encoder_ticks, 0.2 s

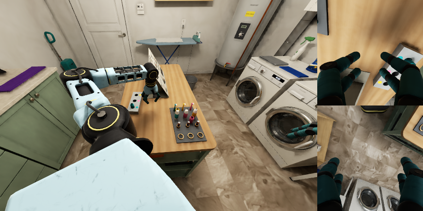R joints 108 12 -96 57 -74 97 135, 565 -70 287, 0 0 -100, 0 100 0, 112, tips 19 -66 131, 19 66 131, -19 66 131, -19 -66 131. L joints 94 108 -101 110 78 -82 -7, 324 552 113, 3 13 -99, -98 18 0, 38, tips 19 27 131, 19 -27 131, -19 -27 131, -19 27 131. Torso joints 753. Base. Head 59 45. Camera 95 72 595, 36 60 -71, 86 -52 0
3275,2185,951,2697,1207,3155,3586,112,19,-66,131,19,66,131,-19,66,131,-19,-66,131,3113,3273,896,3297,2940,1117,1967,38,19,27,131,19,-27,131,-19,-27,131,-19,27,131,753,0,0,2048,2717,2565

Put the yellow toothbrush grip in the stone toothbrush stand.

3275,2185,951,2697,1207,3155,3585,112,19,-66,131,19,66,131,-19,66,131,-19,-66,131,3101,3150,895,3308,2902,1113,2095,38,19,27,131,19,-28,131,-19,-27,131,-19,27,131,753,0,0,2048,2717,2565
